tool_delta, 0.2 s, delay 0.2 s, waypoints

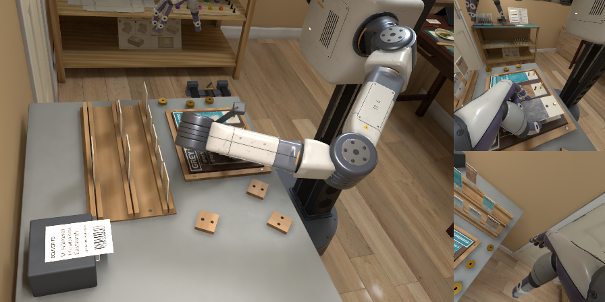R -47 539 1086, 0 100 0, -95 0 -30, 96, tips 15 -12 123, 21 106 124, 4 106 125, -13 107 122, -28 104 102. L 124 682 775, 60 78 17, 28 -1 -96, 33, tips 15 -13 125, 15 -78 126, 6 -44 67, -10 -42 59, -22 -41 54. Camera 731, 11 67 74, 99 -17 0

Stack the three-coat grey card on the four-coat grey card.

R500500500 L494500508500501500486t500494499i501506499m500500501r500500500l501501500
